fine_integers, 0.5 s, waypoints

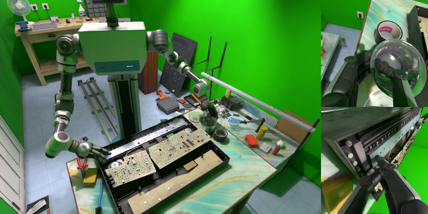R 513 -104 67, 3 77 -63, -20 62 76, 0, tips 0 26 136, 23 9 156, 0 34 156, -23 9 155. L 287 597 51, 64 29 -71, 48 -87 9, 0, tips 0 8 144, 23 -4 146, 0 -7 146, -23 -5 146. Base. Camera 1162 116 882, -79 11 -61, 13 99 0
51275,-10430,6658,-2601,27265,12897,0,0,2645,13551,2303,946,15568,0,3422,15576,-2303,909,15521,28736,59669,5076,-27044,-7481,-11406,0,0,845,14371,2303,-418,14603,0,-682,14609,-2303,-483,14599,0,0,0

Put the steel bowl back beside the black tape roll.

51303,-10427,6593,-2605,27263,12883,0,0,3045,13251,2303,727,15504,0,2220,15376,-2303,901,15521,28726,59645,5141,-27064,-7512,-11405,1097,0,1735,14418,2303,-1545,14664,0,-1581,14651,-2303,-1534,14624,-59,-25,0
